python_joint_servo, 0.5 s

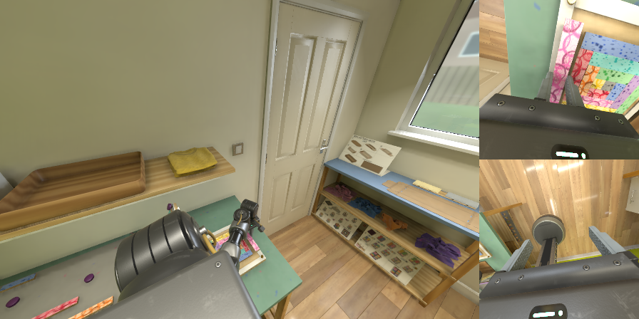R joints 120 41 -107 119 -82 21 167, 459 -279 454, 0 0 -100, 0 -100 0, 110. L joints 15 13 43 76 -13 -96 -121, 422 569 58, 0 0 -100, -100 -1 0, 25. Torso joints 925. Base. Head 61 28. Camera 95 80 849, 43 77 -47, 87 -49 0
right.servo_j([2.090, 0.717, -1.862, 2.085, -1.433, 0.365, 2.907])
right.gripper.move(0.110)
left.servo_j([0.266, 0.222, 0.745, 1.332, -0.221, -1.672, -2.111])
left.gripper.move(0.025)
torso.move(0.925)
base.move(0.000, 0.000, 0.000)
head.move(1.063, 0.488)

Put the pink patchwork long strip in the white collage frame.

left.servo_j([0.258, 0.224, 0.777, 1.332, -0.228, -1.676, -2.124])
left.gripper.move(0.018)
head.move(1.061, 0.490)
